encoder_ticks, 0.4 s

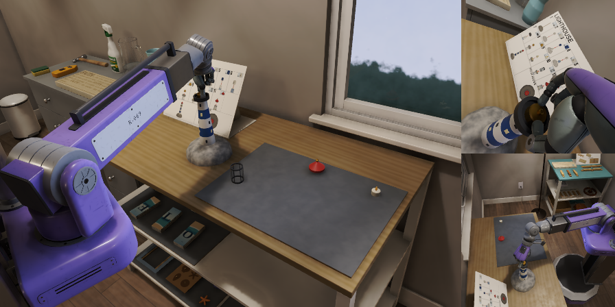R joints -26 97 88 22 -67 -38, 598 355 1049, 1 1 -100, 48 88 1, 5, tips 13 28 105, 19 65 104, 7 32 70, -8 29 64, -17 31 57. Torso joints 676. Camera 23 -703 1565, 45 71 -54, 81 -58 -9
1751,3156,88,2301,1288,1612,5,13,28,105,19,65,104,7,32,70,-8,29,64,-17,31,57,676

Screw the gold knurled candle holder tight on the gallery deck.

1755,3156,92,2316,1273,1588,0,22,46,94,21,49,96,7,33,69,-8,29,63,-16,31,58,676
